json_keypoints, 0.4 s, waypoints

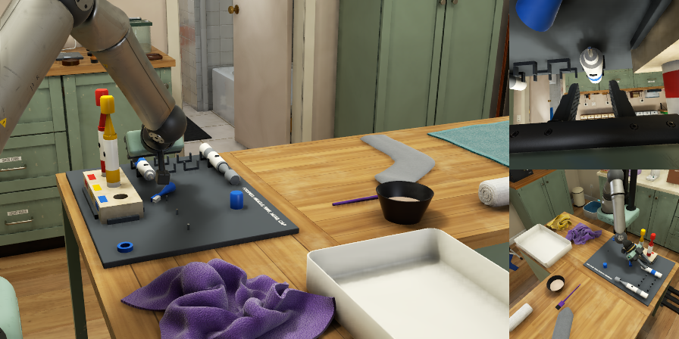R 441 565 70, 0 84 -55, -100 0 -1, 40. Base. Camera 142 -773 524, 36 87 -34, 92 -38 0
{"arm": {"points": [440.8, 464.9, 135.2, 471.3, 565.4, 69.9, 411.1, 565.4, 69.5]}, "base": [0.0, 0.0, 0.000]}

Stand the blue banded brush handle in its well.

{"arm": {"points": [441.7, 464.8, 97.0, 471.8, 565.5, 31.7, 411.6, 565.5, 31.8]}, "base": [0.0, 0.2, 0.000]}
